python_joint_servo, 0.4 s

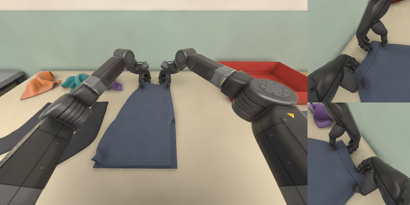R joints 106 15 -90 47 95 -58 2, 736 -66 17, -9 5 -99, 85 52 -5, 41, tips 14 17 124, 21 73 125, 4 73 125, -12 72 122, -27 72 109. L joints 95 10 -59 46 68 -69 -1, 736 53 16, -8 -5 -100, -84 53 4, 41, tips 14 -18 124, 21 -74 126, 4 -73 125, -12 -72 122, -27 -77 109. Torso joints 131. Base. Head 0 32. Camera 209 0 403, 69 0 -72, 0 -100 0
right.servo_j([1.857, 0.256, -1.565, 0.818, 1.655, -1.006, 0.030])
right.gripper.move(0.041)
right.move_thumb(0.014, 0.017, 0.124)
right.move_index(0.021, 0.073, 0.125)
right.move_middle(0.004, 0.073, 0.125)
right.move_ring(-0.012, 0.072, 0.122)
right.move_little(-0.027, 0.072, 0.109)
left.servo_j([1.661, 0.178, -1.035, 0.803, 1.191, -1.207, -0.017])
left.gripper.move(0.041)
left.move_thumb(0.014, -0.018, 0.124)
left.move_index(0.021, -0.074, 0.126)
left.move_middle(0.004, -0.073, 0.125)
left.move_ring(-0.012, -0.072, 0.122)
left.move_little(-0.027, -0.077, 0.109)
torso.move(0.131)
base.move(0.000, 0.000, 0.000)
head.move(0.000, 0.551)

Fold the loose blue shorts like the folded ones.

right.servo_j([1.854, 0.284, -1.573, 0.877, 1.641, -0.998, 0.065])
right.gripper.move(0.028)
right.move_thumb(0.015, 0.024, 0.124)
right.move_index(0.021, 0.065, 0.126)
right.move_middle(0.004, 0.066, 0.125)
right.move_ring(-0.012, 0.064, 0.122)
right.move_little(-0.028, 0.064, 0.109)
left.servo_j([1.646, 0.197, -1.037, 0.849, 1.186, -1.216, 0.008])
left.gripper.move(0.027)
left.move_thumb(0.015, -0.024, 0.124)
left.move_index(0.021, -0.064, 0.125)
left.move_middle(0.004, -0.066, 0.125)
left.move_ring(-0.012, -0.062, 0.122)
left.move_little(-0.027, -0.070, 0.109)
